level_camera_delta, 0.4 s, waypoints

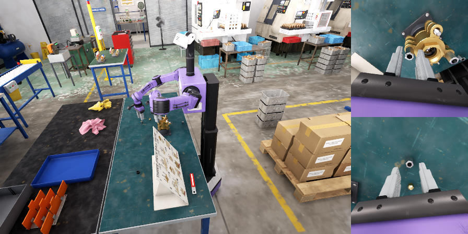R -367 914 1393, 0 100 0, -68 0 73, 40. L -183 824 1212, 0 100 0, 65 0 76, 29. Base. Camera 982, -3 55 83, 100 6 0

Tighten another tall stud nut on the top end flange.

R500500500 L500500500500378500500 B500500500
